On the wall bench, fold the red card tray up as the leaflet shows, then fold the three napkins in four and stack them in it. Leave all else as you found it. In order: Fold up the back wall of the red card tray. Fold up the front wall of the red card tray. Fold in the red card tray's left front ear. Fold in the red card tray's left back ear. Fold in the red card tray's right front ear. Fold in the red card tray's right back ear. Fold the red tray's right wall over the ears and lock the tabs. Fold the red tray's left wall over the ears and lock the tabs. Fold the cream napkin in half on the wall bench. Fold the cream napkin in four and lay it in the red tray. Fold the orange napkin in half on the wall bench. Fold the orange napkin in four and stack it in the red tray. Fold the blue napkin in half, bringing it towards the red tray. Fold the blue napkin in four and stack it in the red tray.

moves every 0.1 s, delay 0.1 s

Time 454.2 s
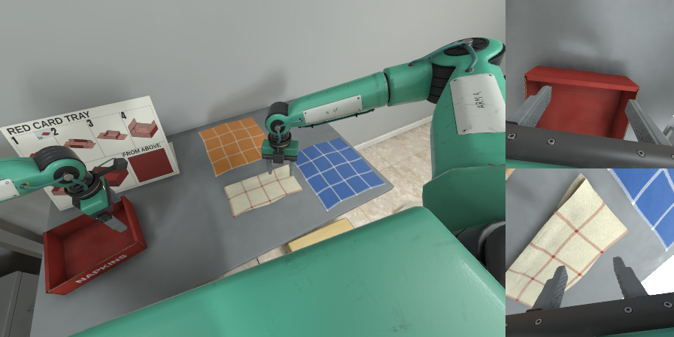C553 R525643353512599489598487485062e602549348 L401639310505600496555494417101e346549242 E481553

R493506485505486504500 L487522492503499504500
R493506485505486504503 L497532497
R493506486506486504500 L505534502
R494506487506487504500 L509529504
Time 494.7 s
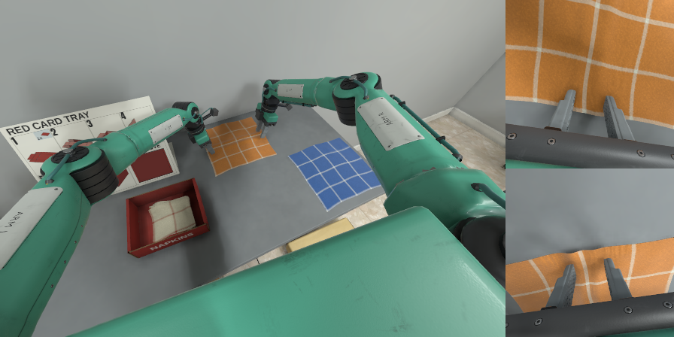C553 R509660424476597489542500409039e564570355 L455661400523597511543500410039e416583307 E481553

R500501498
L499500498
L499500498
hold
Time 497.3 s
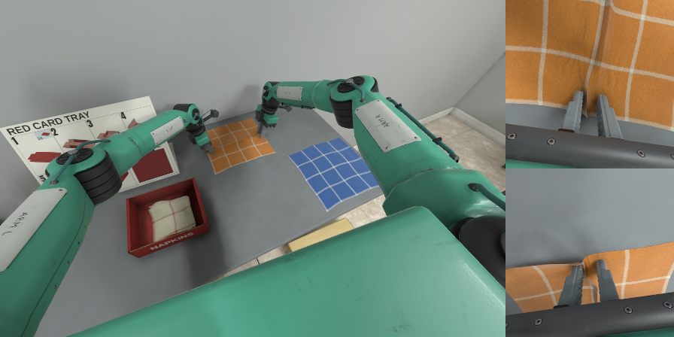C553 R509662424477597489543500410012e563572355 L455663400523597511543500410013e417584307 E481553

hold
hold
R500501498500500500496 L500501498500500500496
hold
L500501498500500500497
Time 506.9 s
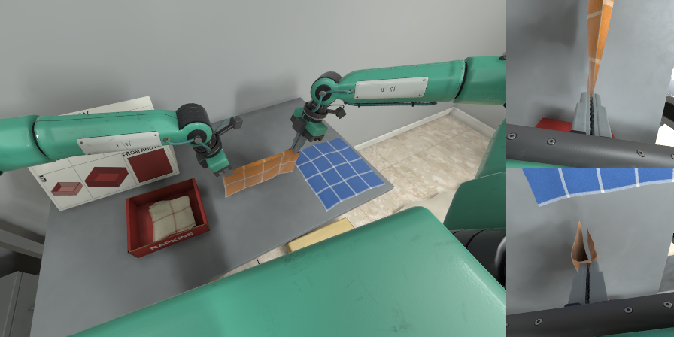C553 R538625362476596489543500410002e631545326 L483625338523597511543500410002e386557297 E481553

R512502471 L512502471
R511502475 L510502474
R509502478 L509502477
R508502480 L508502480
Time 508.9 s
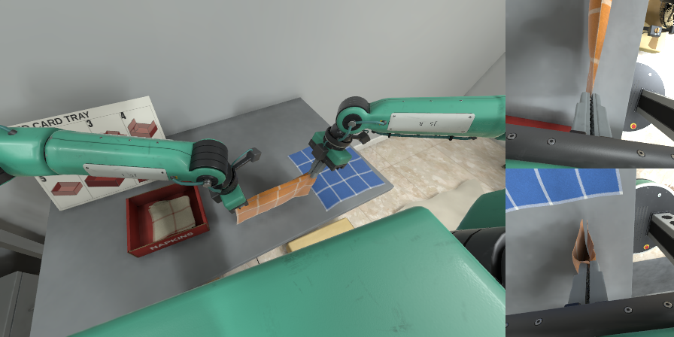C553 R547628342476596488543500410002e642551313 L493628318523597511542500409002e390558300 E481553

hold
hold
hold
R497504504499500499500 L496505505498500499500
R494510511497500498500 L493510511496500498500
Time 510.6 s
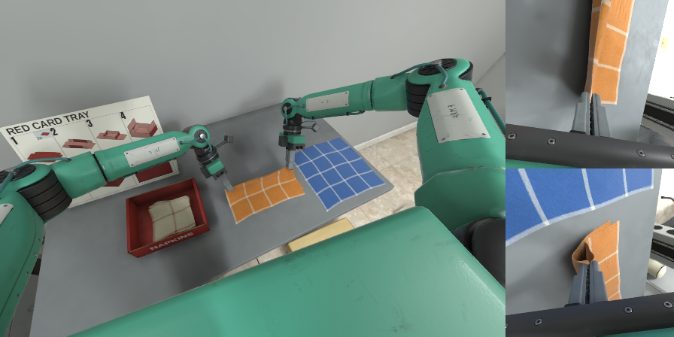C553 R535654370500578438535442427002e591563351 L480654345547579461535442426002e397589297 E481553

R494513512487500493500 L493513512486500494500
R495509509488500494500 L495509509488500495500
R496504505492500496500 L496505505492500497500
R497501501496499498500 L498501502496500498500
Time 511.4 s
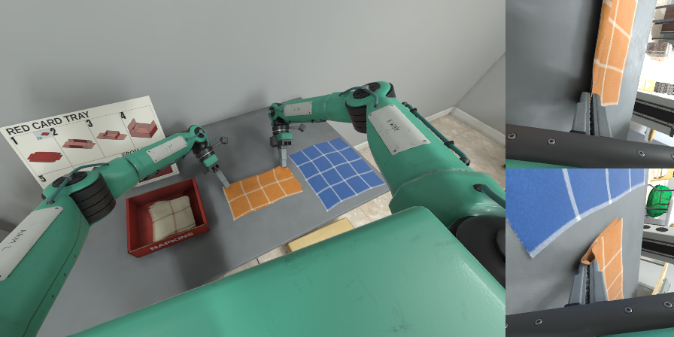C553 R532659376508563423528425441002e574574354 L477660351555563445528425440002e410595300 E481553

hold
hold
R498497502
R497496505
R496497506
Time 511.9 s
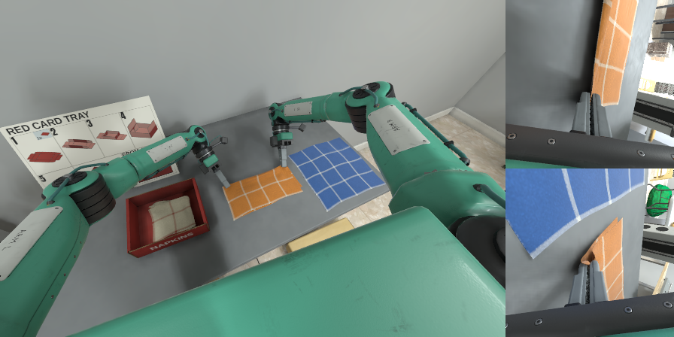C553 R531659377508563423528425441002e572575354 L477660351555564445528425440002e410595300 E481553

R496498506
R497499504
hold
hold
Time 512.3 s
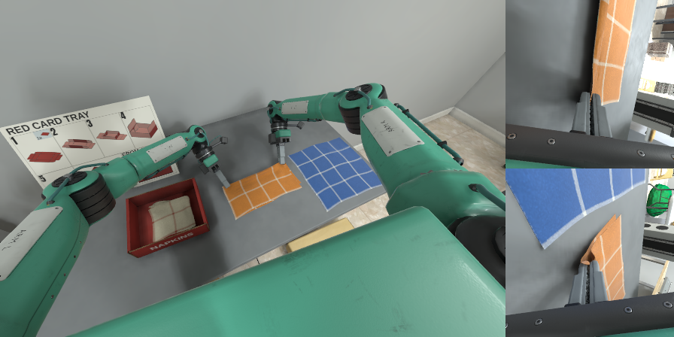C553 R530659379508563423528424441002e570576354 L477660351555564445528425440002e410595300 E481553

hold
R499497499500500500510 L499497499500500500510
R499495500500500500516 L499495500500500500516
R498493501 L498493501
R497492502 L498492502500500500518
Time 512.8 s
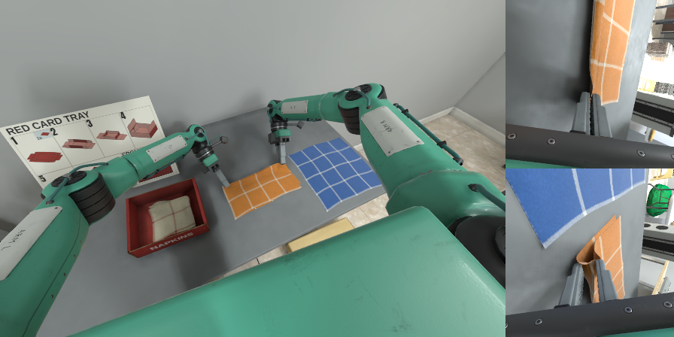C553 R530658379508563423528424441018e569576354 L477659351555563445528425441002e410595301 E481553

R495488507502500501500 L496488507502500501500
R494485511504500502512 L494485512504500502514
R493481513508500504500 L493481513508500503500
R494479511512500505515 L494479511511500505515
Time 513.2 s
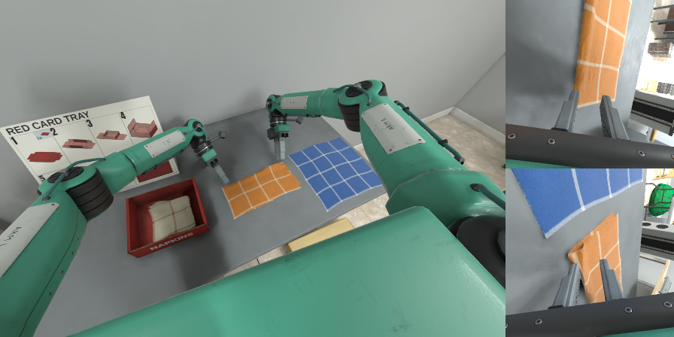C553 R528653383506566425529427438030e570571355 L475654355553567448529427438030e408590302 E481553

R496474507514500506500e523470500 L495475507514500506500
R498474503514500506500e526470498 L497474503514500506500
R499482500509500504500e516481498 L498482500509500504500
R499493498 L499493499
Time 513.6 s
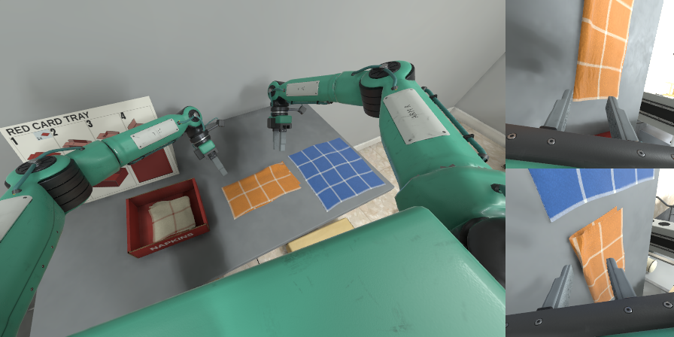C553 R527644386500580439535443426045e580560354 L474645358547579461535443426045e400581302 E481553

hold
L499500500500500500500
L500499498
hold
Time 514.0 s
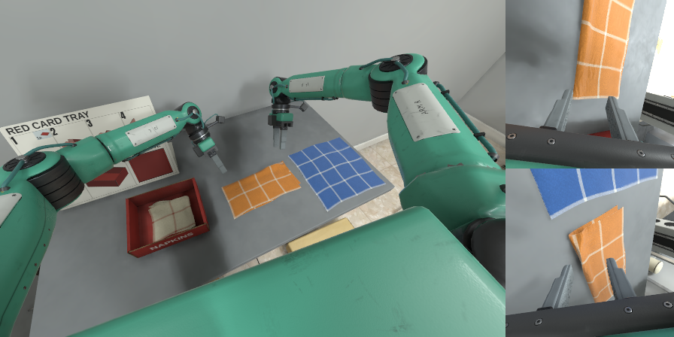C553 R527643386500580440535444425045e581559354 L474644358546580462535444425045e400581301 E481553

R502498496502496501500 L501498499500497501500
R506499492504490503500 L503498503499491504500
R509499489506485505503 L505498506498487507503
R510498488507483505500 L506497506498486508500
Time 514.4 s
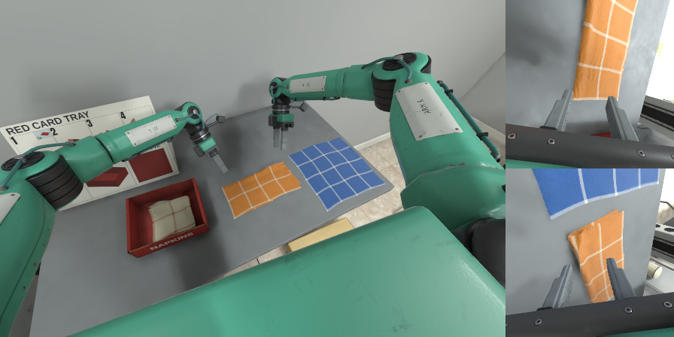C553 R528643385502581442541446426045e583558354 L474644359546581464541444428045e400580301 E481553

R510498487507483505500 L506497506498486508503
R510498486507483504500 L506497507498486507500
R509499485507483504503 L506498507498485507500
R509498485507483505500 L507498506498485508500e510489507
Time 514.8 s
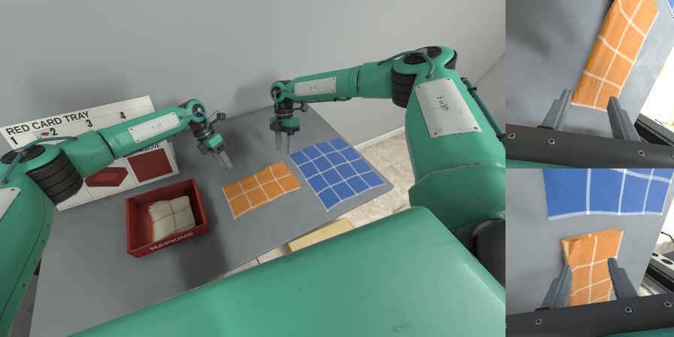C553 R533643379510588453565459436051e592553351 L477643363544585471563448442049e402576304 E481553

R509498484506484505500 L508498506498486508503
R509499483506484505500 L509498507498486507500
R508499482507483505503 L509499506498486507500
R506499480507483504500e514492493 L510499505498486508500
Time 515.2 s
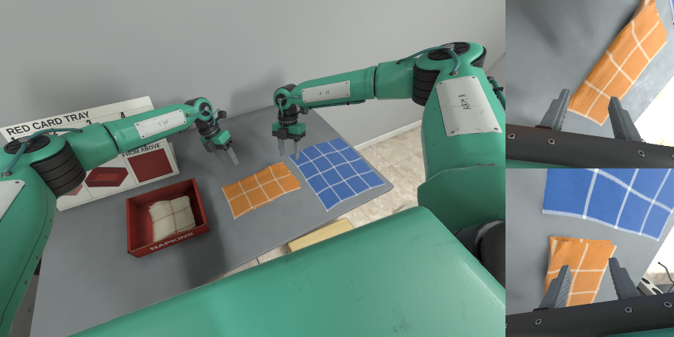C553 R536644373513593465581470450054e601551348 L481643366539589477579454459052e406572306 E481553

R505499478506483504500 L511500505498486508503
R503499477506483505500 L512502504498486507500
R501500476506483505503 L512502503498486507500
R499500475507484505500 L513502503498486507500
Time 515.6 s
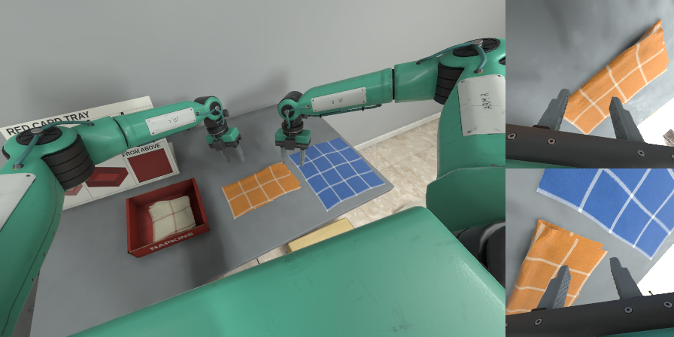C553 R539644364514596478593480470057e608548344 L486644369534592481590463478055e412570309 E481553

R496500475507483505500 L513504502498485508504
R494501475507483505500 L513505500498485508500
R492502476506484504503 L512505498498486508500
R490503478506484504500 L511505498498486507500
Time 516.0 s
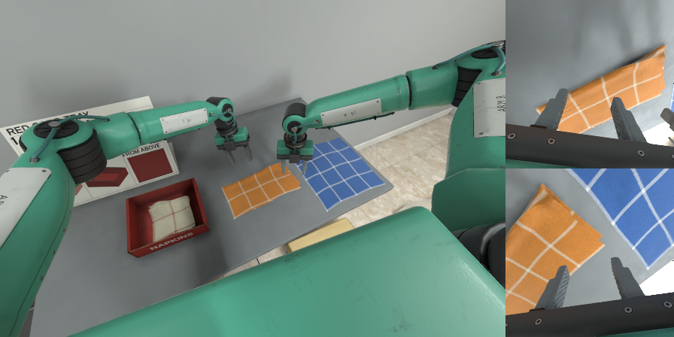C553 R537644356511599489599488489057e611548342 L491646370527595484596472497059e417568311 E481553

R488504480506483505500e498502501 L511506497498486507503
R487505481507483505500e499506501 L510506496498486507500
R486506484507483505503 L509506494498486508500
R485507487507483505500 L507506494498486508500
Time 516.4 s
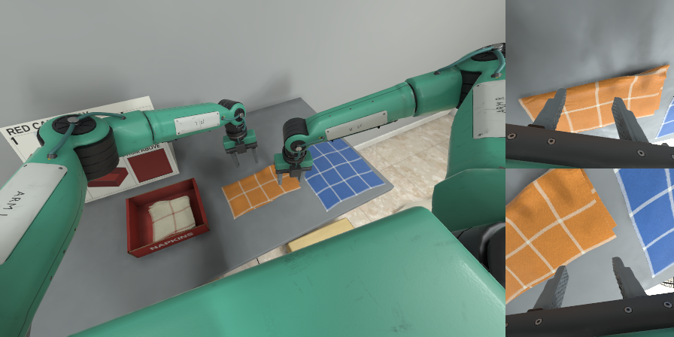C553 R532647347505600502599495516063e612551342 L496649369520597486597484520062e425567312 E481553

R484507489506483505500 L507506494498486507503
R483507491506484505500 L506506494498486507500
R483507492506485504504 L506505493498487507500
R484508493506487504500 L505505492498489506500
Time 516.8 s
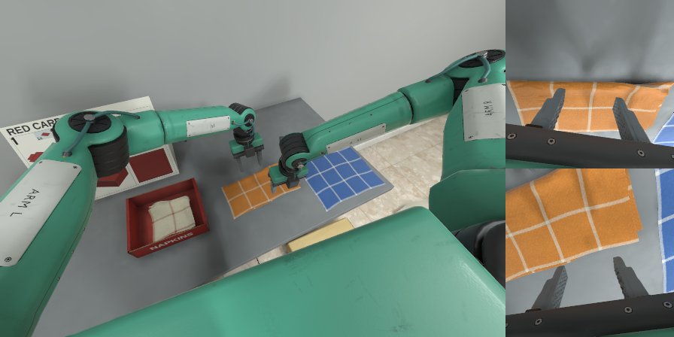C553 R527650343497599510593499536063e610553343 L499652368513598486592493538065e430566313 E481553

R484508494504491503500 L505505493499493504503
R485508494 L505505493
R485507495500499500503 L505505493
R486507495 L505505493
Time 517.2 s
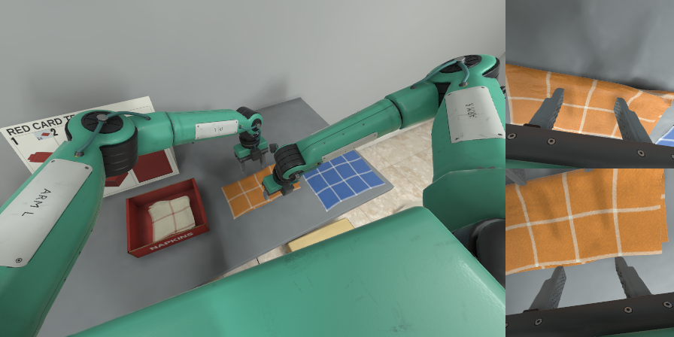C553 R519654341492598515588500548070e603557347 L501655365508599485588500548068e434567314 E481553

R490505496 L504503494
R495502498
hold
hold
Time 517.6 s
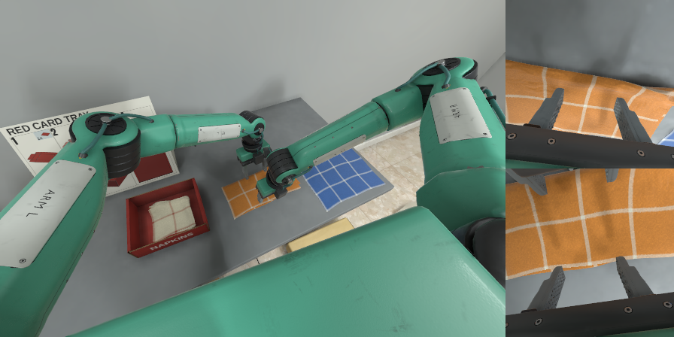C553 R516656340492599515587500548070e600558348 L503656364508599485588500548068e434567314 E481553

hold
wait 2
R500500499
hold
hold
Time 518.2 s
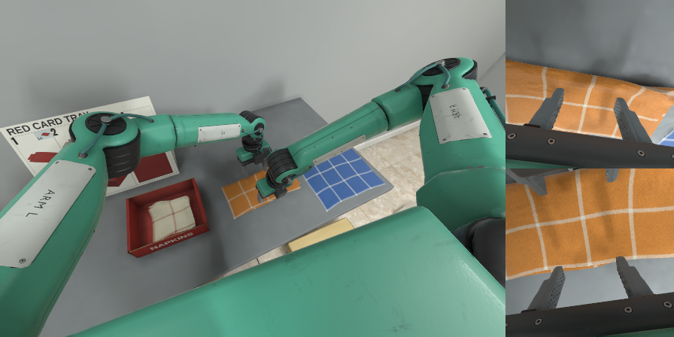C553 R516656340492599515588500548070e600558348 L503656364508599485588500548068e434567314 E481553

hold
R500505499 L499505502
R501511500 L499512505
R501514500 L499514504
R501513500 L498513502
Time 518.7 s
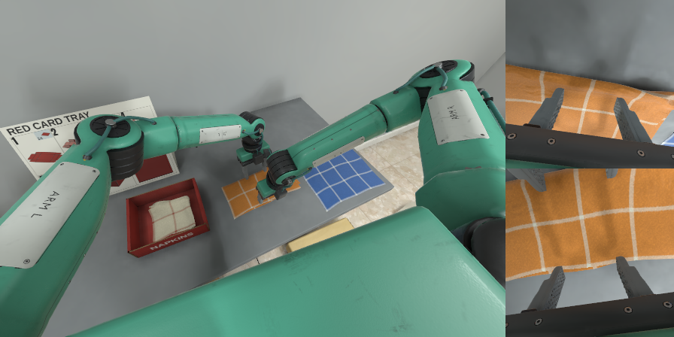C553 R517660341492599515587500548070e600561348 L503659366508598485588500548068e437570313 E481553

R500510499 L498510500
R499506498 L499507498
R499503498
hold
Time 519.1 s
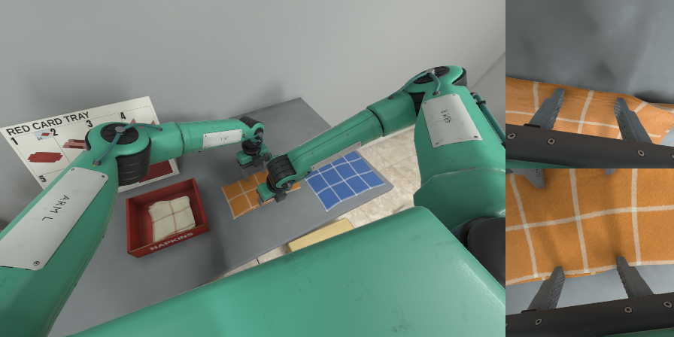C553 R517663341492599515587500548070e599563348 L502663366508599485588500548068e438573313 E481553

hold
R500502499500500500492 L500501499500500500494
Re498499501
hold
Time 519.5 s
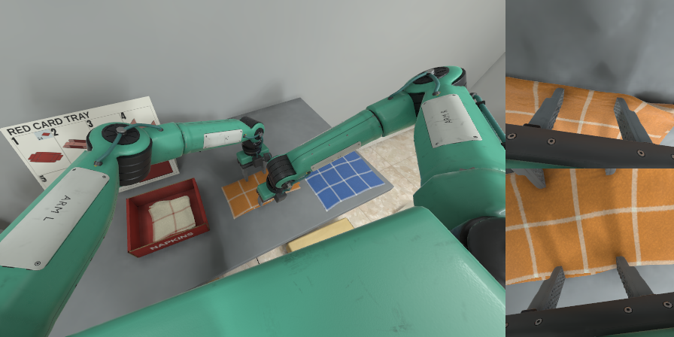C553 R517663341492598515587500548062e599562349 L503663366508599485588500548062e438573313 E481553

hold
L499501498
R500502499500500500492 L499501498500500499491
hold
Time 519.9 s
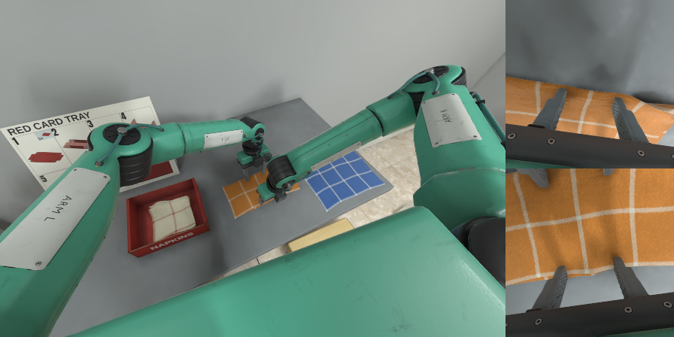C553 R517663341492598515587500548055e599562349 L503663366508599485588500548054e438573313 E481553

hold
hold
R500502499500500500492 L499501499500500500493
hold
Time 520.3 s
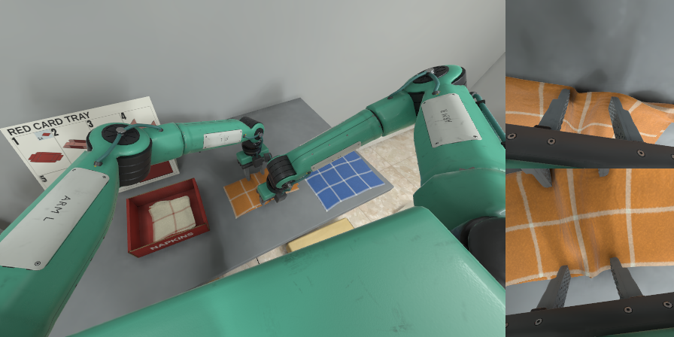C553 R517663341491598515587500548054e599562349 L503663366508599485588500548053e438573313 E481553

hold
hold
R500502499500500500492 L499501499500500500492
hold
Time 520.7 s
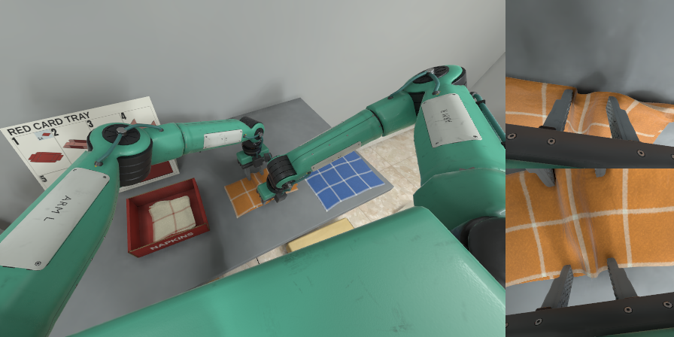C553 R517663341491598515587500548046e599562349 L502663366508599485588500548047e438573313 E481553

hold
hold
R500502499500500499492 L500501498500500500492
hold
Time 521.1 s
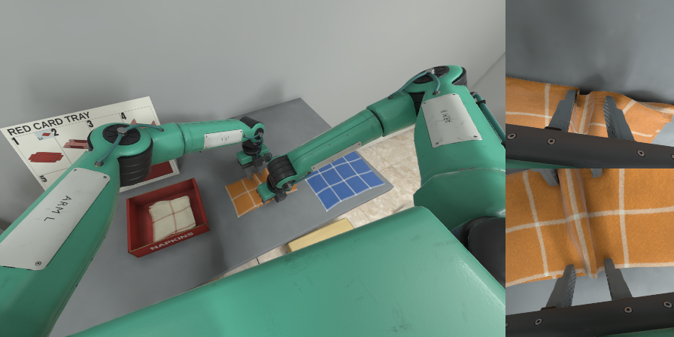C553 R517663341492598515587500548031e599562349 L503663366508599485588500548031e438573313 E481553

hold
hold
R500502499500501500492 L499501499500500500492
hold
R500502499500500500500
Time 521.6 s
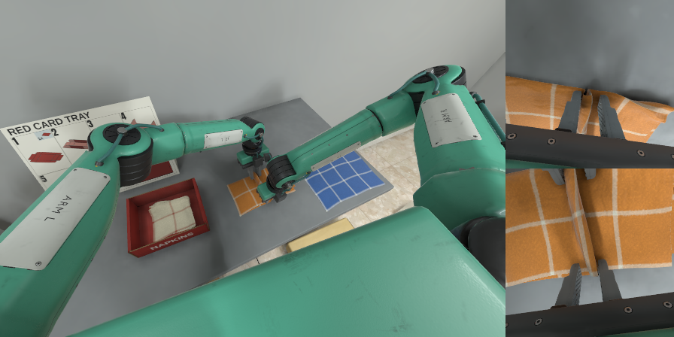C553 R517663341492598515588500548023e599562349 L503663366508599485588500548023e438573313 E481553

hold
R500502499500500500492 L499501498500500500492
hold
hold
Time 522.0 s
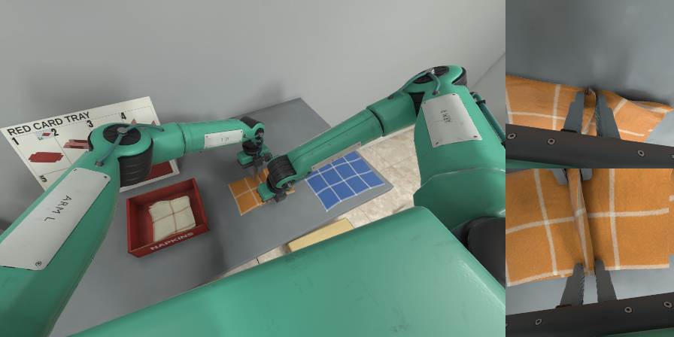C553 R517663341491598515588501548015e599562349 L503663366508599485588500548016e438573313 E481553

hold
R500503499500500499493 L499501499500500500493
hold
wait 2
R500502499500500500495 L499501499500500500495
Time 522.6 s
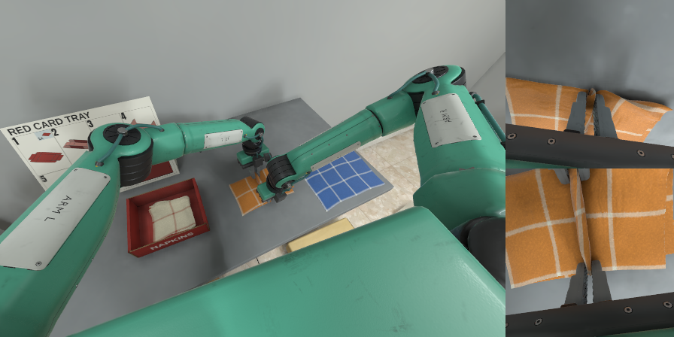C553 R517663341492598515588500548008e599562349 L503663366508599485588500548011e438573313 E481553

hold
L499501499500500500495
L499501499500500500495
hold
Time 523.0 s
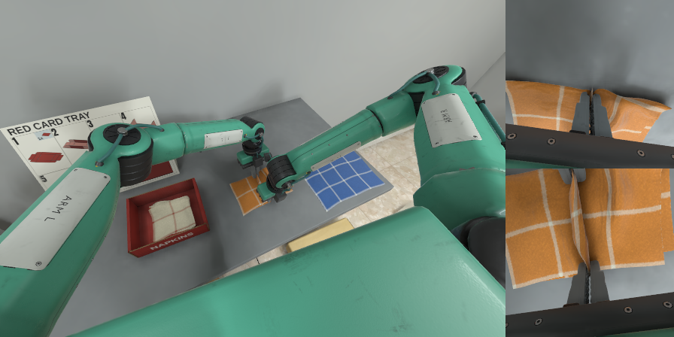C553 R517663341492598515588500548004e599562349 L503663366508598484588500548003e438573313 E481553

hold
R500499498 L498498499
R500495498 L498494499
R500490498 L498490500
R499486498 L499486499
R499483497 L499483498
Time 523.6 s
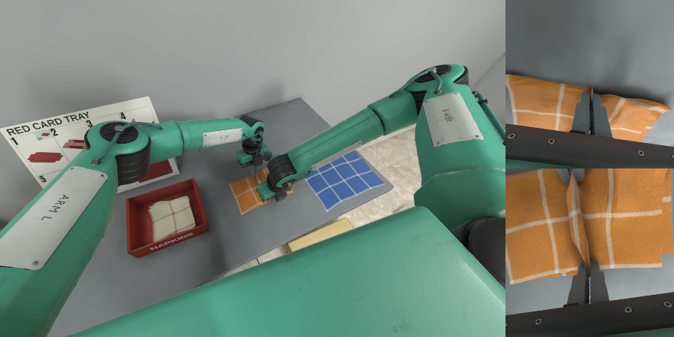C553 R517661341492598515588500548004e600560348 L502661366508598484588501548003e437571313 E481553

R499481497 L498480499
R498477498 L497476499
R498474498 L496472499
R496470498e501481499 L494468500
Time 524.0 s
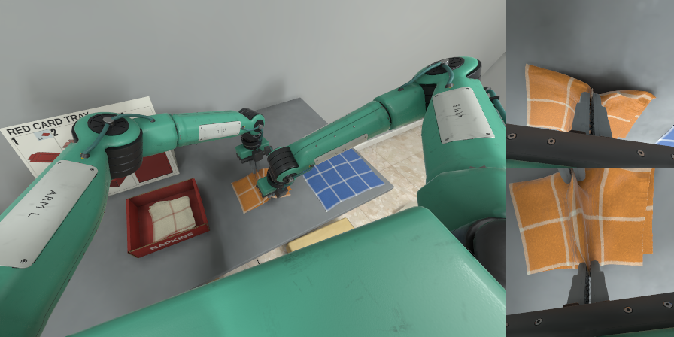C553 R516653340492598515588500548004e602555347 L502652366508598484588500548003e434565314 E481553

R493466497500501500500e497479500 L493465499
R489463497 L490462498500501500500
R484461495500501500500 L485460498
R479462493500501499500 L479460496500502500500
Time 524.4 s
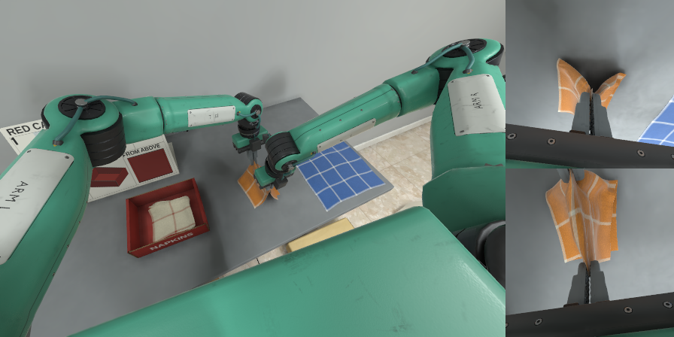C553 R513638340491598515588500547004e600547348 L499638365508598484588500547003e428555313 E481553

R473463491500502499500 L473461493
R468467488 L469465490500501500500
R466471485500501500500e465482509 L467470487500501500500
R465476482500501500500e462484509 L465475484500502500500e466480488
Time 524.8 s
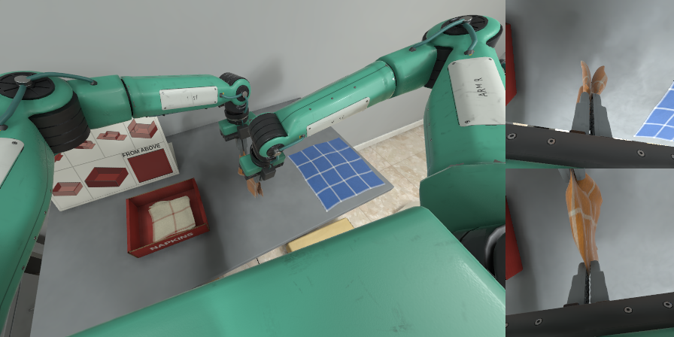C553 R504625337493598516589499545004e592541350 L490625363508598484589500546003e418547311 E481553

R464480480e458486508 L464479483
R465485481499501501500 L465484483500501500500
R467489482499502501500 L467488485500501500500
R470493485 L470491487
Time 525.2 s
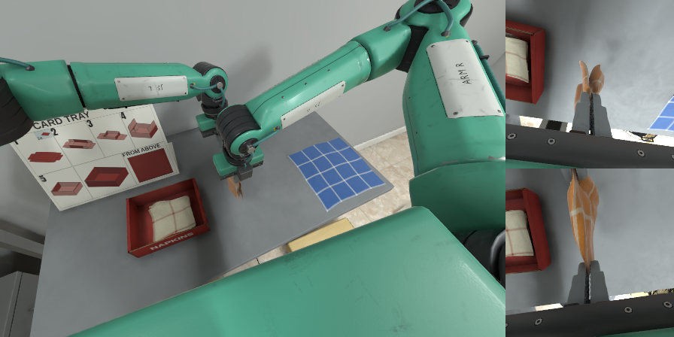C553 R488616329492598516590500544004e572534354 L475616355508598484590500544003e401538304 E481553

R473495487500501500500 L474494489500502500500
R477497488500501500500 L478496490
R481498490500502500500 L481497492
R484499491 L484497494500501501500
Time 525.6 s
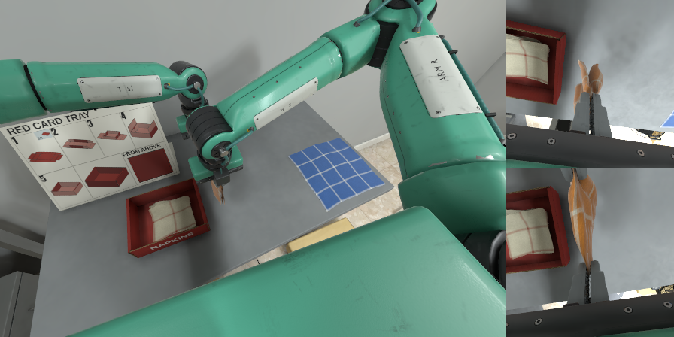C553 R478614324493598516591499542004e559533354 L466614351508598484591499542003e393537299 E481553

R487499492 L487498495500502501500
R489500494500501500500 L489498496
R491500495500502500500 L491499497501501500500
R495500496
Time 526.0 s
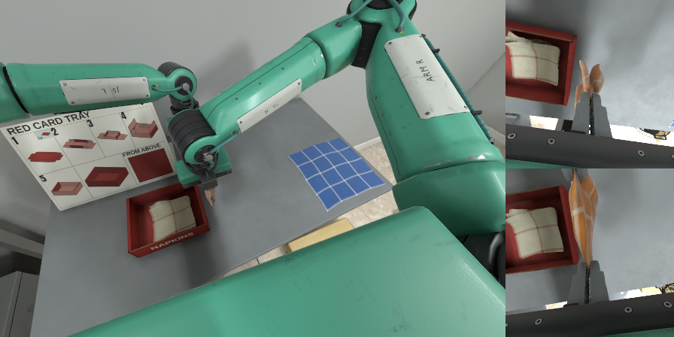C553 R472614322494598517592499540004e553533354 L461614349507598483592500540003e389536297 E481553

hold
R501500498499500501500 L500498500
hold
hold
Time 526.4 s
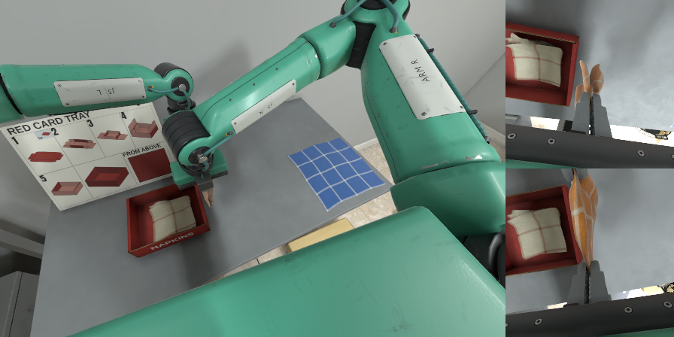C553 R471614322493598516592500539004e553533354 L460614348507598484592500540003e389536297 E481553

hold
hold
hold
hold
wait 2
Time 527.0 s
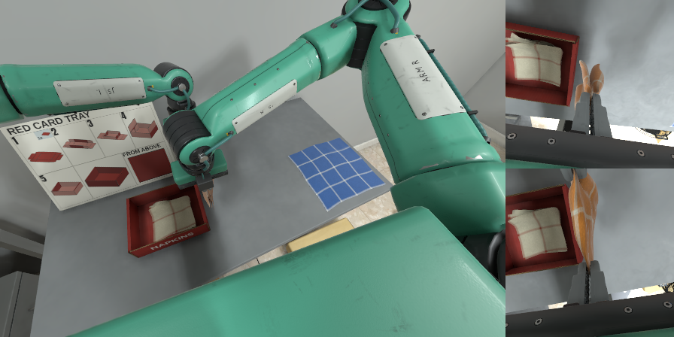C553 R471614322493598516592500539004e553533354 L460614348507598484592500540003e389536297 E481553

hold
hold
R492500495e490498499 L491499497
R484500491 L483499494
R475500488 L474499490
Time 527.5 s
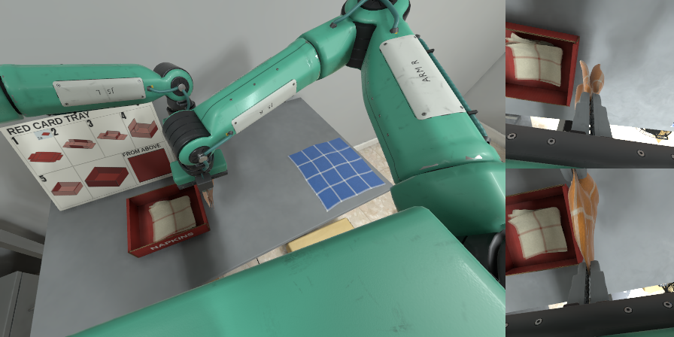C553 R470614321493598516592500539004e551533354 L458614348507598484592500540003e387536296 E481553

R472502486 L470500488
R471504486500500499500 L470503488
R473507487501500498500 L472507489501500499500
R478513489 L477512491501500498500
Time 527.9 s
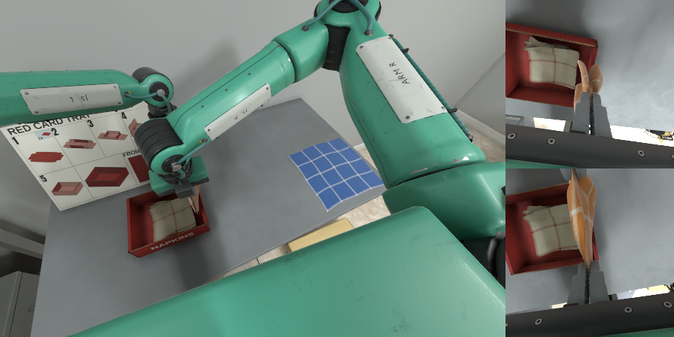C553 R460615317494598516592499539004e539534352 L448615343508598484592499540003e379536290 E481553

R484518491501500498500 L483517493501500498500
R492522494501500497500 L491520497502500497500e491511494
R498523497501499497500 L497522499502500496500
R502523498501499497500 L501522500502500496500
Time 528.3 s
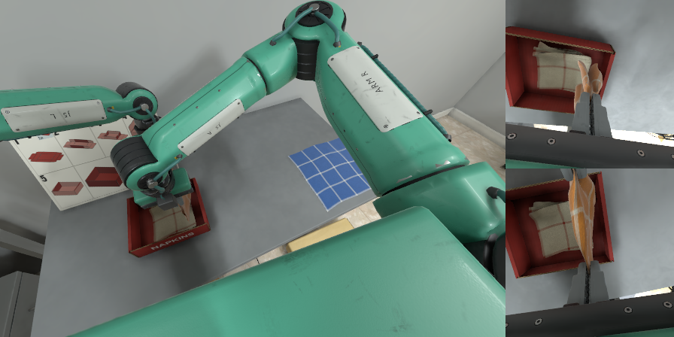C553 R452623314499598518592494539004e526539349 L441623340512598486592494540003e372542284 E481553

R503522499502500496500 L502521501503500496500
R503520499502500495500 L502518502503500495500
R502517498502500494500 L501515501503500495500
R502510498502500496500 L500509501503500496500
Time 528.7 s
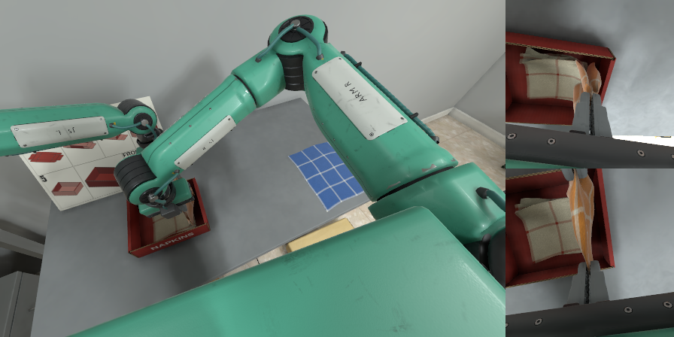C553 R452632314505598521591487539004e520543348 L441631340519597488591487539003e370548283 E481553

hold
R502501499 L500499501501499500500
R502500499
L501499501
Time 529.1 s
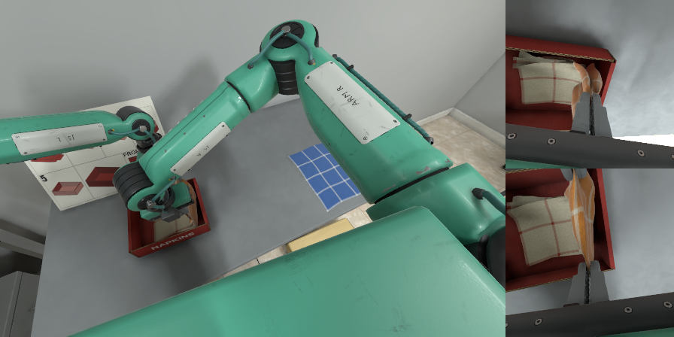C553 R453633314507597523591484539004e520543347 L441633340521597490591484539003e369549282 E481553

hold
hold
hold
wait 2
Re504513503
